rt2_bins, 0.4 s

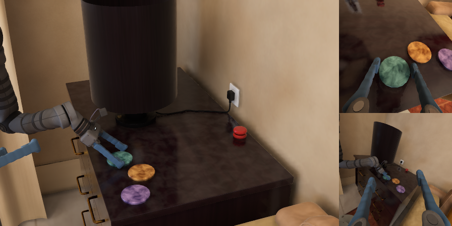R 340 -237 299, 44 89 -9, 83 -36 43, 124. L 506 176 21, 73 6 -68, 9 -100 0, 93. Camera 804 -1089 866, -8 88 -46, 100 9 -1

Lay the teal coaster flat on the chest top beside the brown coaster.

0 128 128 128 128 128 128 0 128 128 128 128 128 128 29
